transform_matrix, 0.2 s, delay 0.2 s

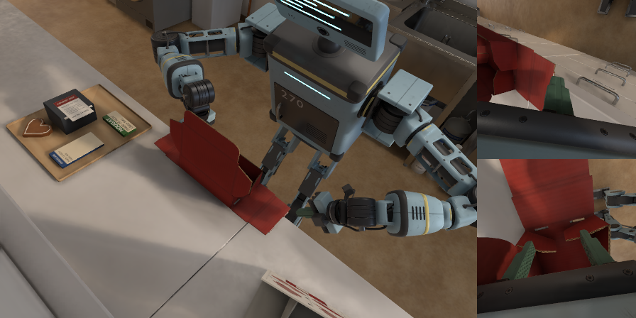R 434 -184 72, 0 -1 -100, -100 1 0, 73. L 376 210 39, 0 -65 -76, 1 76 -65, 0. Base. Camera 991 341 890, -56 -35 -75, -65 75 13
right matrix: -0.009 -1.000 -0.004 0.434 -1.000 0.009 -0.008 -0.184 0.008 0.004 -1.000 0.072; gripper: 0.073
left matrix: -1.000 0.010 -0.002 0.376 0.009 0.762 -0.648 0.210 -0.005 -0.648 -0.762 0.039; gripper: 0.000
base: 0.000 0.000 0.000

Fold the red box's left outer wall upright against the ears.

right matrix: 0.000 -1.000 -0.016 0.433 -1.000 0.001 -0.006 -0.184 0.006 0.016 -1.000 0.063; gripper: 0.069
left matrix: -0.999 -0.034 0.036 0.372 -0.049 0.761 -0.647 0.207 -0.005 -0.648 -0.762 0.008
